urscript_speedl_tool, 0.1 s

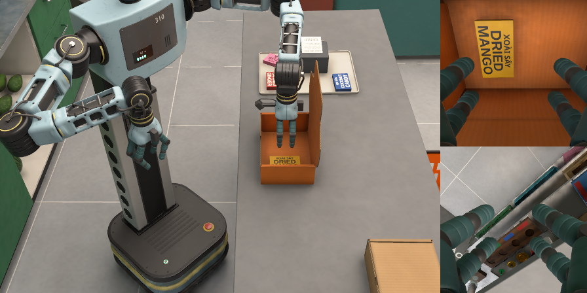R -247 1011 1044, 0 100 0, 71 0 70, 34, tips 19 -25 131, 19 25 131, -19 25 131, -19 -25 131. L 139 1096 1213, 0 100 -1, 7 1 100, 72, tips 19 45 131, 19 -44 131, -19 -44 131, -19 44 131. Base. Camera 2070, -4 68 73, 100 5 0

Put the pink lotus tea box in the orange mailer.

speedl(in_tool([0.001, 0.003, -0.001, 0.00, 0.00, 0.00]), a=5) # right
rq_move(177) # right
set_thumb([0.000, 0.000, 0.000]) # right
set_index([0.000, 0.000, 0.000]) # right
set_middle([0.000, 0.000, 0.000]) # right
set_ring([0.000, 0.000, 0.000]) # right
speedl(in_tool([0.038, 0.293, -0.009, 0.01, 0.01, 0.21]), a=5) # left
rq_move(87) # left
set_thumb([0.000, 0.000, 0.000]) # left
set_index([0.000, 0.000, 0.000]) # left
set_middle([0.000, 0.000, 0.000]) # left
set_ring([0.000, 0.000, 0.000]) # left
set_base([0.000, 0.000, 0.00])
